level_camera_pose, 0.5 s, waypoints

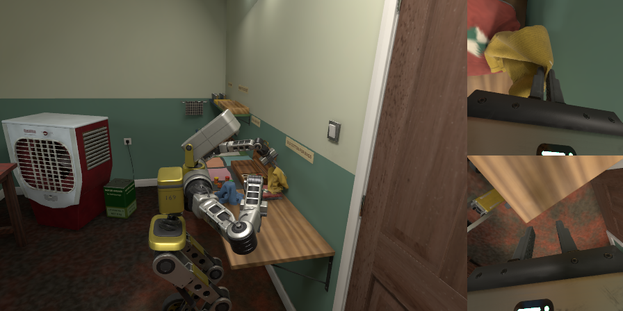R 98 658 1042, 1 100 0, 99 -1 -14, 38. L 293 624 1706, 62 77 15, 75 -64 18, 6. Base. Camera 1570, 1 31 95, 100 -3 0
R524665511501600500599499486038 L573656677562577515575436518006 B500500500

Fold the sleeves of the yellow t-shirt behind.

R524664511 L567663675562577515575436518006
